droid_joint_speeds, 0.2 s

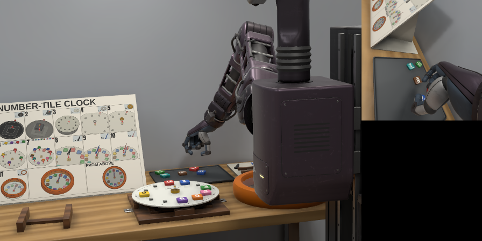R joints 20 123 -95 83 -140 -24 -86, 149 -674 851, 6 7 -100, 73 -68 0, 18, tips 14 18 90, 14 61 92, 6 37 62, -8 34 55, -18 32 50. Torso joints 563. Base. Camera 391 1105 1276, -11 -98 -17, -99 12 -4

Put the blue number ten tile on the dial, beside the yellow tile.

[0.03, -0.67, -0.44, -1.22, 0.00, -0.94, -0.54, 0.77, 0.000, 0.000, 0.000, 0.000, 0.000, 0.000, 0.000, 0.000, 0.000, 0.000, 0.000, 0.000, 0.000, 0.000, 0.000, -0.003, 0.000, 0.000, 0.00]
